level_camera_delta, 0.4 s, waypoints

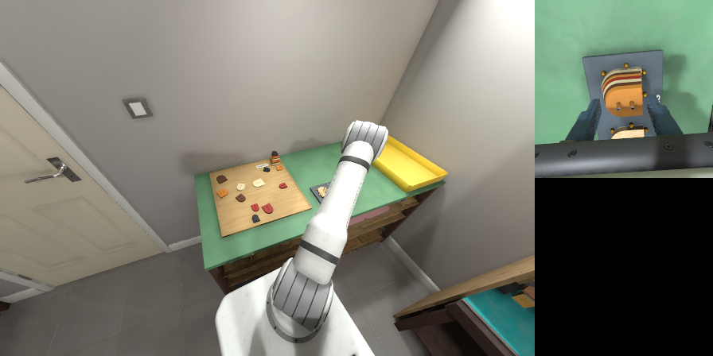R 420 688 683, 0 100 0, 34 0 -94, 58. Base. Head -25 45. Camera 1578, 0 71 71, 100 0 0

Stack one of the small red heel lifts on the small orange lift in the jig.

R474470501500494500497 B500500500 E500500
